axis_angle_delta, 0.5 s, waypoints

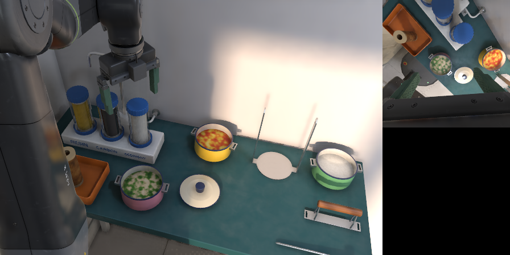R 498 35 1079, 0 0 -100, 79 -62 0, 110. Camera -82 -210 1602, 70 13 -70, 21 -98 4

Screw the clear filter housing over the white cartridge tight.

position: -0.3 -0.1 0.2; rotation: -0.29 0.95 0.12 0.2
